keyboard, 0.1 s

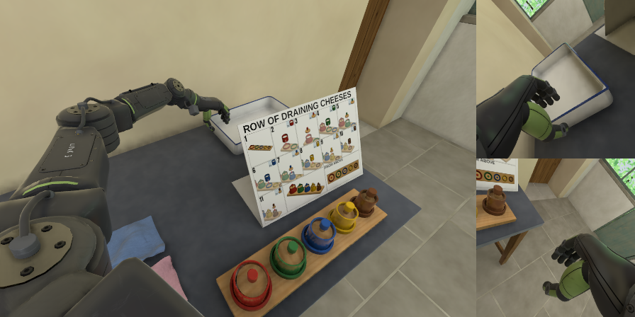R 476 420 128, -1 100 1, 51 0 86, 44, tips 15 17 124, 21 76 126, 4 76 126, -13 76 121, -28 79 109. L -72 487 688, 19 97 11, -82 23 -53, 44, tips 15 -17 124, 21 -77 125, 4 -76 125, -12 -77 122, -28 -78 109. Base. Head 35 44. Camera 580, 0 70 72, 100 0 0

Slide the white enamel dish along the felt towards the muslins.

L> d3 f2 w4
